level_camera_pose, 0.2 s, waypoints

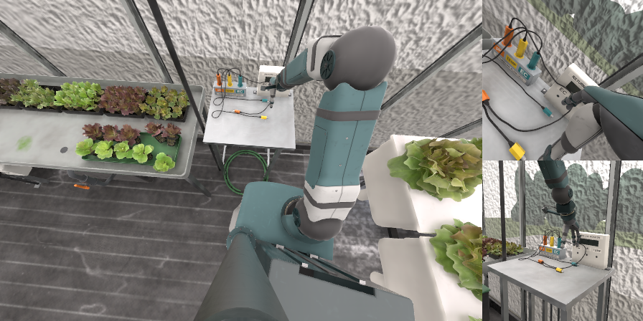R 152 649 603, -5 100 -4, 3 4 100, 96, tips 15 -11 124, 24 105 125, 7 104 125. Camera 773, 0 93 36, 100 0 0
R538662401495600496503504600096t500500500i500500500m500500500

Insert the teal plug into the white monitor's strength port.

R538663404495600507501493600085t501514503i500494502m500494501
